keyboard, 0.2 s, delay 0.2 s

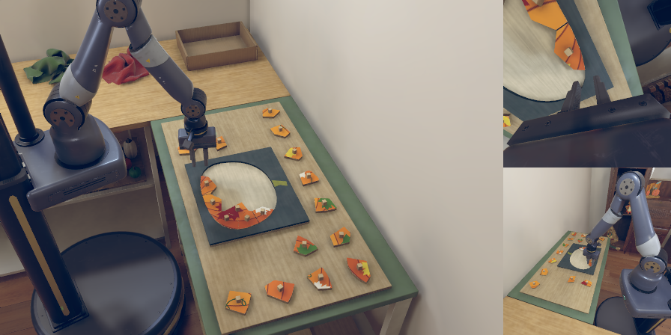R -167 1037 1165, 0 100 0, -100 0 -9, 27. Base. Camera 1915, 0 67 74, 100 0 0

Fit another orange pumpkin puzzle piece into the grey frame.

> a19 f2 w42 e15
